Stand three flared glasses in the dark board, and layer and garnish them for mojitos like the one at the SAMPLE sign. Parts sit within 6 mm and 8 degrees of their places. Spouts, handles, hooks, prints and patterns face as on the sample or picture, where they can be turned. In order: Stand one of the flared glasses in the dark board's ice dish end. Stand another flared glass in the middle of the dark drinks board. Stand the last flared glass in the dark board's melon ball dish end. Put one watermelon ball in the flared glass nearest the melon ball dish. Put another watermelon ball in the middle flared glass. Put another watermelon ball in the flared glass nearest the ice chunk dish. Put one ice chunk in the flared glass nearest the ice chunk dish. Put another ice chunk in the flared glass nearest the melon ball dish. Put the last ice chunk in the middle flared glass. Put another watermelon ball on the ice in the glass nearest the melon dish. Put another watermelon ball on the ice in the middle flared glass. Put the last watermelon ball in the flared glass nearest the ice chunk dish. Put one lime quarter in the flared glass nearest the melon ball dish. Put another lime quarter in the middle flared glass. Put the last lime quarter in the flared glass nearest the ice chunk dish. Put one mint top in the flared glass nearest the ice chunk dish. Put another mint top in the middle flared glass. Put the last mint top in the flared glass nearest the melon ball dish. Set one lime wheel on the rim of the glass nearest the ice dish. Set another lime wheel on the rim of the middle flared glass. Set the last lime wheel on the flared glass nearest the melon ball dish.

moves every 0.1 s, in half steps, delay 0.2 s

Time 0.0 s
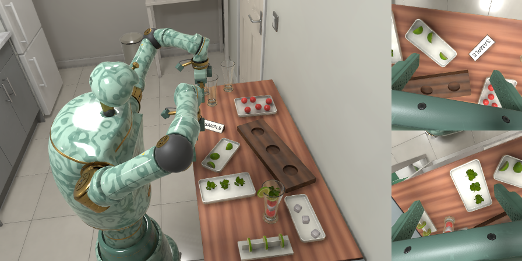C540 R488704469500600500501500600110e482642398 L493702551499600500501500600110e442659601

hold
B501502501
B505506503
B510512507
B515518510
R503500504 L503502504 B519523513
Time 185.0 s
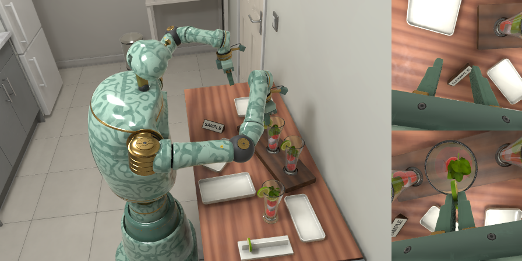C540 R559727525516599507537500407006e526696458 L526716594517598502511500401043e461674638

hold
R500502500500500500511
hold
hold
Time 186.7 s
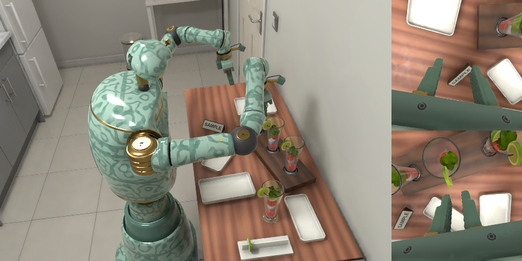C540 R553709517517598505526500403017e528680449 L526716594517598502511500401043e461674638

R453506422499538504500e487474425
R457510419499540504500e483480428
R461512418499540504500
R463514418498538502500
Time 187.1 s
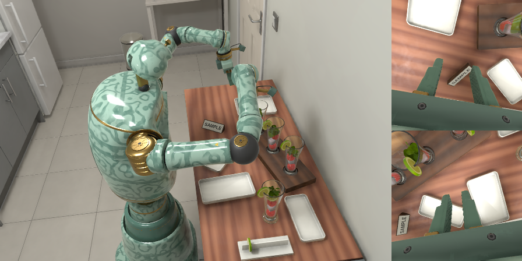C540 R543708501517598501498501400017e526673432 L526716594517598502511500401043e461674638

R465518417498538502500
R469518419500540502500
R473520418500540502500
R474522415500538502500
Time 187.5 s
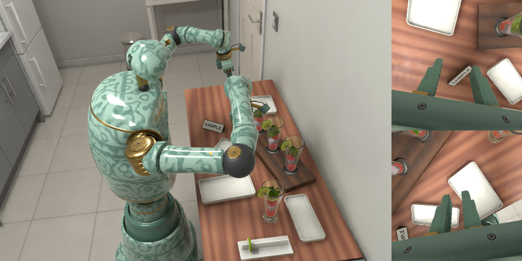C540 R536711484516599496471500404017e521670416 L526716594517598502511500401043e461674638

R476524415498538502500
R479524417500540502500
R483524418500540502500
R485526417500538502500
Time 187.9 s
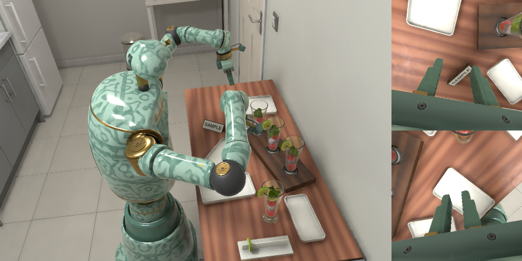C540 R531715467514599492445501416017e513670401 L526716594517598502511500401043e461674638

R487528417500538502500
R489530417498538502500
R493530418498538500500
R498532421500538500500
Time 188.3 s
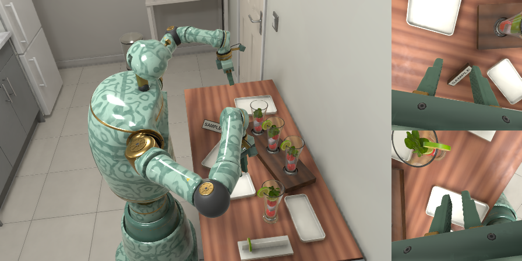C540 R528721449510599490424501435017e501674387 L526716594517598502511500401043e461674638

R500534420500538500500
R502536422500538500500
R505540423500538500500
R507548425500534500500
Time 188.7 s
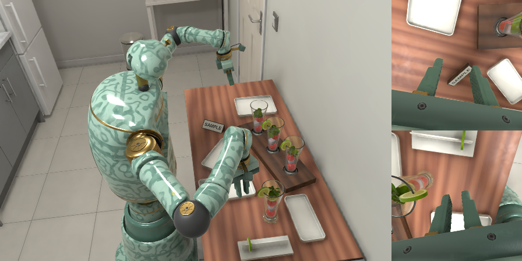C540 R527728432506599487409500458017e488680377 L526716594517598502511500401043e461674638

R510556431500530500500
R508554449500520500500
R506544470500510500500
R503526487
